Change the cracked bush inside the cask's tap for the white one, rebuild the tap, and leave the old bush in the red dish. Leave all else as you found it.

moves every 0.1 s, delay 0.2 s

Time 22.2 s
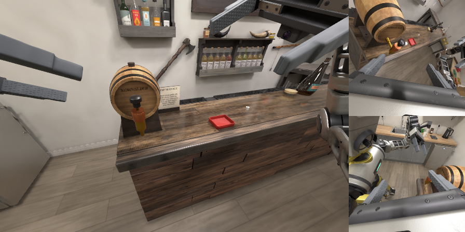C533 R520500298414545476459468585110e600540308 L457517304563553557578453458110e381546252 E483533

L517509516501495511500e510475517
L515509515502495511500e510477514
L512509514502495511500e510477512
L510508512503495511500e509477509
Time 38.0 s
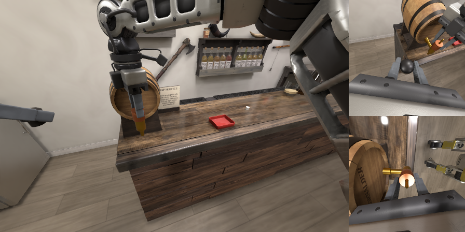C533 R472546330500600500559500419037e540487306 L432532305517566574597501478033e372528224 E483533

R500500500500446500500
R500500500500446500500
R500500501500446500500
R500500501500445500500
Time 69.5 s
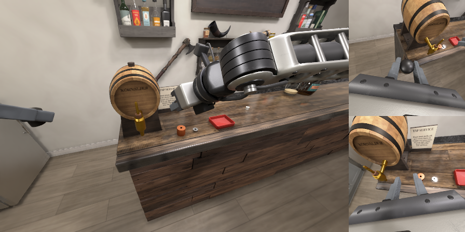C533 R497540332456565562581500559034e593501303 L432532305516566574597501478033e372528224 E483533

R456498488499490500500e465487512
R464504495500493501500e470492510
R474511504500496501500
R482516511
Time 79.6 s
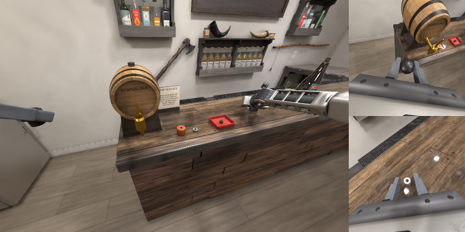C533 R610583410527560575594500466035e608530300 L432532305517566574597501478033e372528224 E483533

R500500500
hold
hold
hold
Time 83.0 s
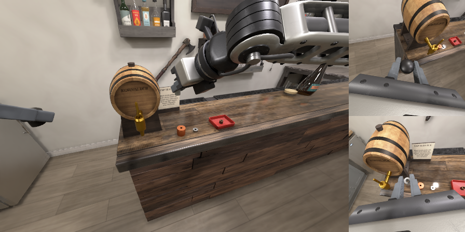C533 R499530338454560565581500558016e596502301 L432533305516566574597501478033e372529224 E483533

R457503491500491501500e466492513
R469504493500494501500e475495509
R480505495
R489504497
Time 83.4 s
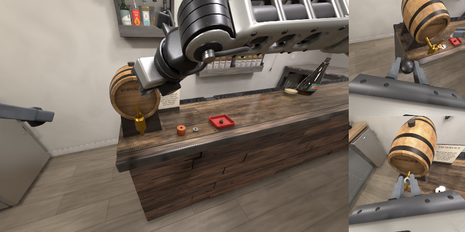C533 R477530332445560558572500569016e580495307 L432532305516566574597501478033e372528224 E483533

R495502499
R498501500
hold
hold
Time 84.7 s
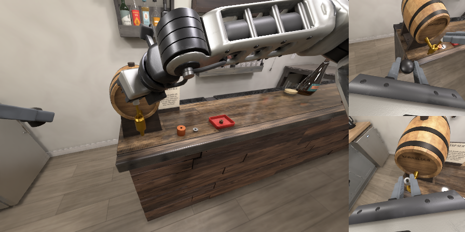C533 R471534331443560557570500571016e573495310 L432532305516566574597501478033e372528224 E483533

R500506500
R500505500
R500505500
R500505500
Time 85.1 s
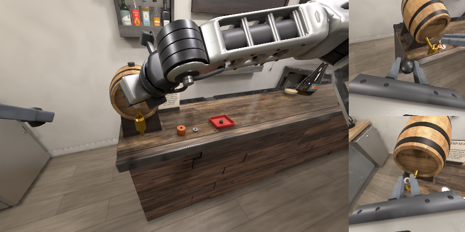C533 R471537331443560557571500571016e573496311 L432532305516566574597501478033e372528224 E483533

R500506500
R500506500
R500505500
R500505500
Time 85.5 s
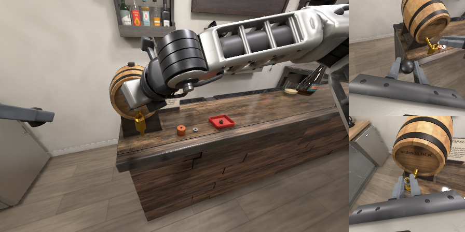C533 R471540331443560557571500571016e573498312 L432532305517566574597501478033e372528224 E483533

R500505500
R500505500
R500505500
R500506500
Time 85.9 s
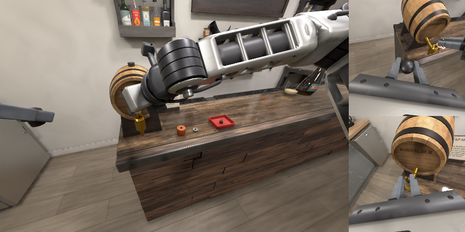C533 R471542331443560557570500571016e573498312 L432533305517566574597501478033e372528224 E483533

R500506500e500499500
R501505500
R500505500
R500505500
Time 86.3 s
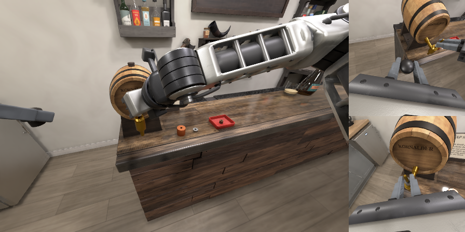C533 R471544331443560557570500571016e572499313 L432533305517566574597501478033e372529224 E483533

R500505500
R500505500
R500504500
hold
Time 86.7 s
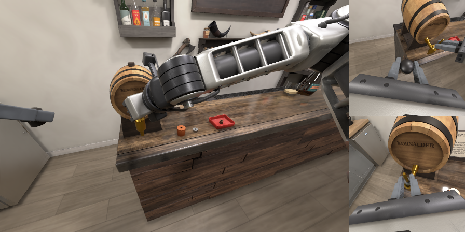C533 R471546331443560557571500571016e572500313 L432533305517566574597501478033e372529224 E483533

hold
R500500500500500500518
hold
hold
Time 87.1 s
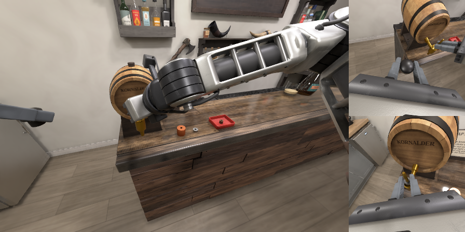C533 R471547331443560557570500571025e572500314 L432533305517566574597501478033e372529224 E483533

hold
R501499499
R505495495
R510489491
R518483487
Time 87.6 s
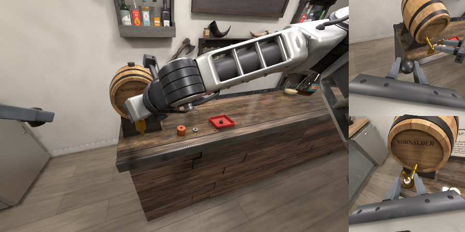C533 R472546330443560557570500571034e573500313 L432533305517566574597501478033e372528224 E483533

R526480487500502500500
R536486498499506499500e533498483
R545496510499509499500e539507482
R549504518499510499500e540515483
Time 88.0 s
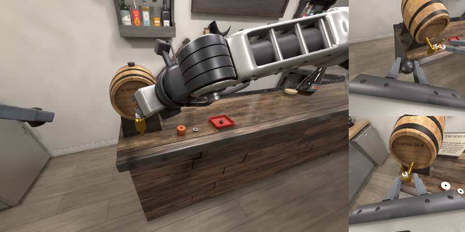C533 R481539326444560558572500569034e580498309 L432533305517566574597501478033e372529224 E483533

R548510521498511499506e536520485
R542519523498512499500e528522489
R536528524498512499500e520524494
R529535525498512499500e512521499
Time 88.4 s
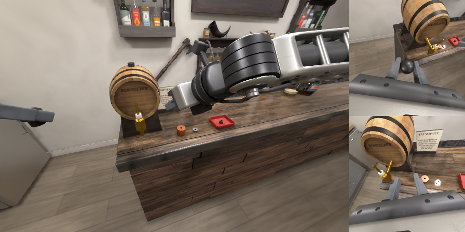C533 R503543335456562565583501555040e599506301 L432532305517566574597501478033e372529224 E483533

R525539525499512499500e506519503
R522541525499511499500e502519505
R521541523499510499500e501518505
R521537518499510499500e503515503
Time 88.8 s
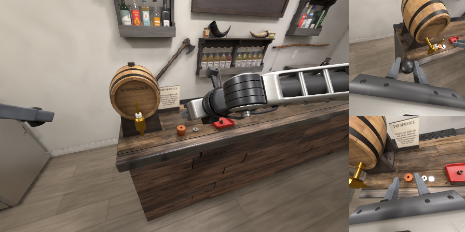C533 R515560346469564570592501540040e603516301 L432532305517566574597501478033e372528224 E483533

R520532512499509499500e502513502
R515523507499506499500
R511515504499504500500
R507508502500502500500
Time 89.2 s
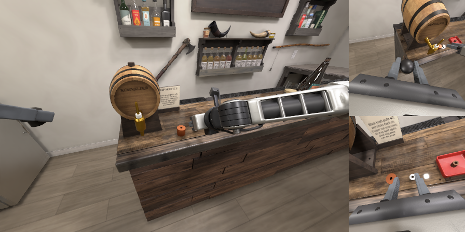C533 R523574352479566572596500528040e604522302 L432532305517566574597501478033e372529224 E483533

R504505501500501500500
hold
hold
hold
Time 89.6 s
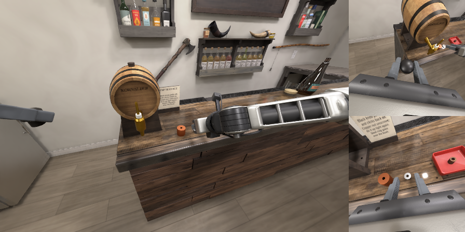C533 R525577352480566573597500526040e605523302 L432533305517566574597501478033e372529224 E483533

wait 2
R498506505
R497511509
R497514511
R497514511
R497512509
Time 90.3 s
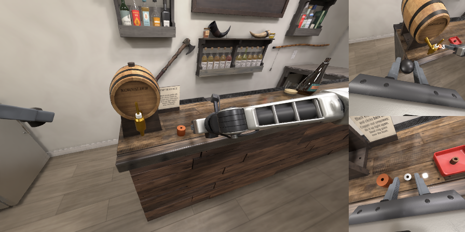C533 R524580355480566573596500526040e603524304 L432533305516566574597501478033e372529224 E483533

R498509507
R499505504
hold
hold
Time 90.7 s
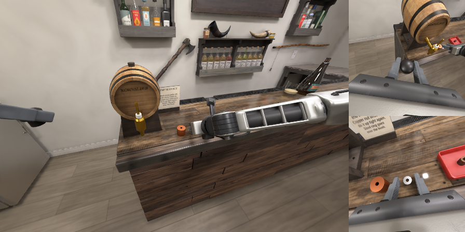C533 R523585359480566573597500526040e601526306 L432533305516566574597501478033e372528224 E483533

R500500500500500500460
hold
hold
hold
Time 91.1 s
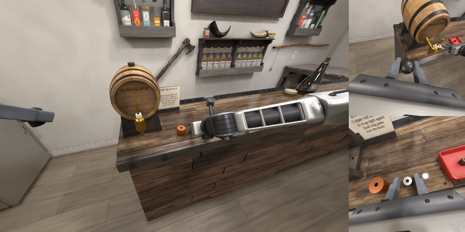C533 R523585359480566573597500526022e601526306 L432533305517566574597501478033e372529224 E483533

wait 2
R499491499e500493499
R498480499500499500500e500490497
R492470496500497500500e501486496
R486463492500494500500e499484496
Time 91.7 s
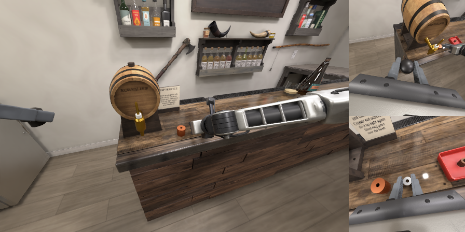C533 R523582359480566573596500526022e601525306 L432533305517566574597501478033e372529224 E483533

R481458487500492500500e498481496
R478455484500491500500
R477454481500490500500
R477455478500490500500
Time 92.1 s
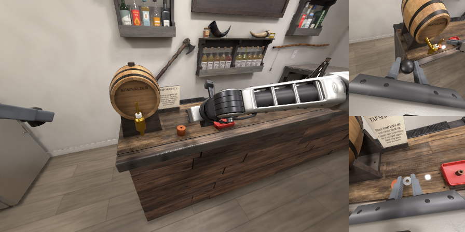C533 R516565354473566570593500535022e601517304 L432532305516566574597501478033e372528224 E483533

R477455477500490500500e493477495
R476456477500490500500e491475495
R472458477500489500500e487476498
R466463478500488500500e481477502
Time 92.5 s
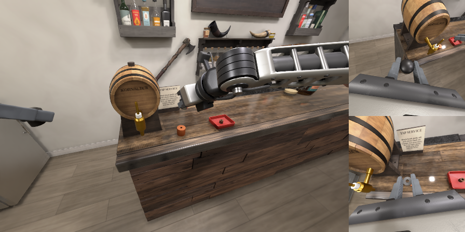C533 R505542344462566565586500551022e598505302 L432532305516566574597501478033e372528224 E483533

R458474481500488500500e473479507
R452486484500489500500e465481511
R451496488500490501500e463486513
R456502491500492501500
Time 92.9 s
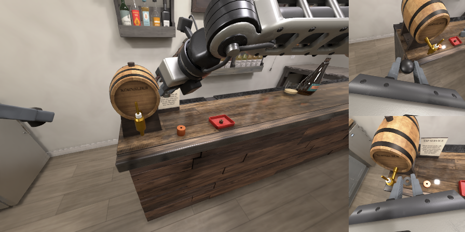C533 R490531336452566558577499564022e590498303 L432532305516566574597501478033e372528224 E483533

R468505493500495501500
R479505495
R488503497
R494502498500500500500
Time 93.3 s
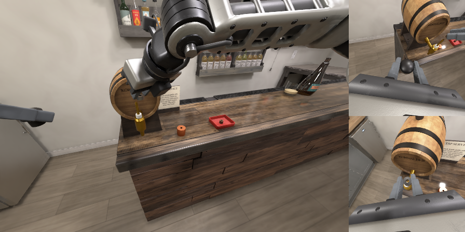C533 R472533331447566553570500571022e574493308 L432533305516566574597501478033e372529224 E483533

hold
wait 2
R500501500
R500503500
R500505500
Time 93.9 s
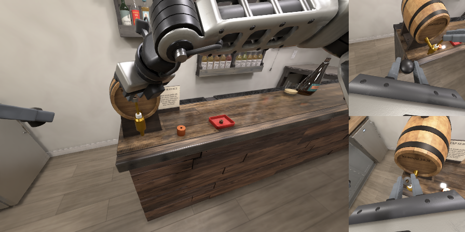C533 R471533331447566553570500571022e572493309 L432533305517566574597501478033e372529224 E483533

R500506500
R500506500
R500505501
R500505500
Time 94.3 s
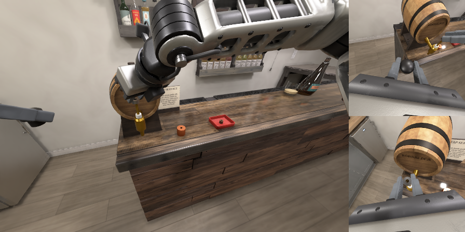C533 R471535331447566553570500571022e572494310 L432533305516566574597501478033e372529224 E483533

R500505500
R500505500
R500505500
R500506500
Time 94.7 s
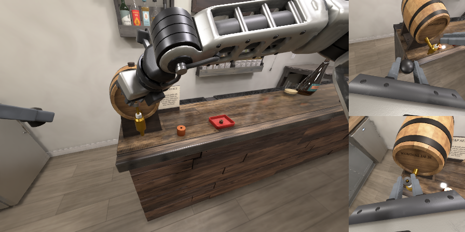C533 R471538331447566553570500571022e571495310 L432533305516566574597501478033e372529224 E483533

R500506500
R500505500
R500505500
R500505500e500499499
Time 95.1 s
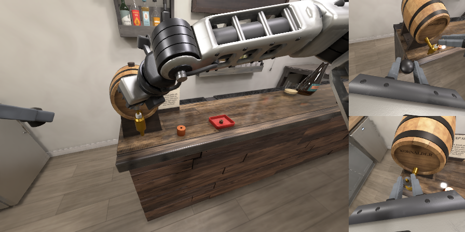C533 R471540331447566553570500571022e571495311 L432533305516566574597501478033e372529224 E483533

R500505500
R500505500
R500505500
R500505500
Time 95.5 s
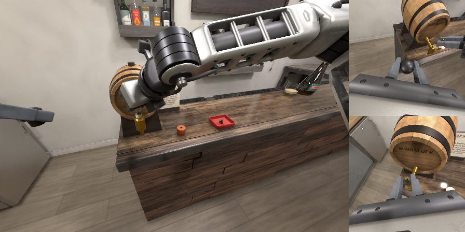C533 R471542331447566553570500571022e571496311 L432532305516566574597501478033e372528224 E483533

R500505500
R500504500
hold
hold
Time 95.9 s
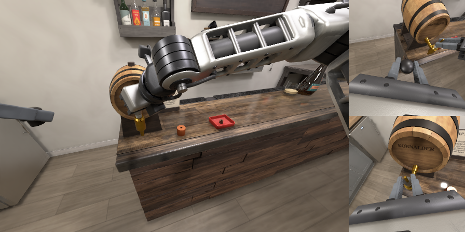C533 R471544331447566553570500571022e571496312 L432532305517566574597501478033e372528224 E483533

R500501500500500500516
hold
hold
hold
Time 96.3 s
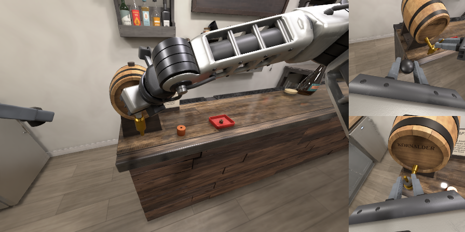C533 R471545331446566553570500571038e571497312 L432532305517566574597501478033e372528224 E483533

R501499499
R505493495
R511487491
R519481488499501499500
R528479488496502497500
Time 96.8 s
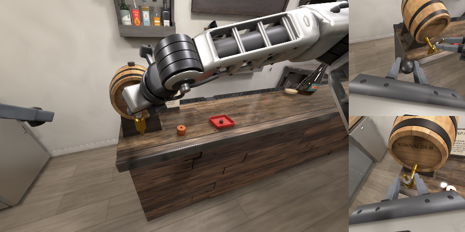C533 R472543330447566553570500571038e572496311 L432532305517566574597501478033e372528224 E483533

R539487498491504494500e531499485
R546498509488506491500e531506488
R545506515486507490500e524510493
R539512517485507490518e516511497
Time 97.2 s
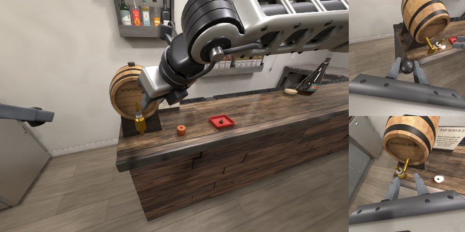C533 R486536327453573549574502568038e582495306 L432532305517565574597501478033e372529224 E483533

R528518520485507490500e503508503
R518523523485507490500
R509529526486507490500
R502534527486507489500
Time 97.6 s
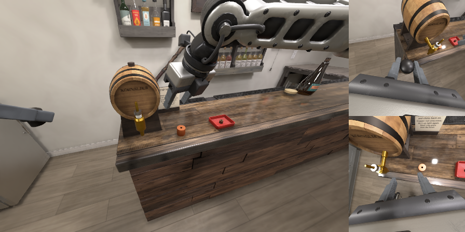C533 R502543337472590533581505558056e588500306 L432532305516566574597501478033e372528224 E483533

R498537527486507490500
R497537526487507490500
R503535520488507491500
R509532513489506492500
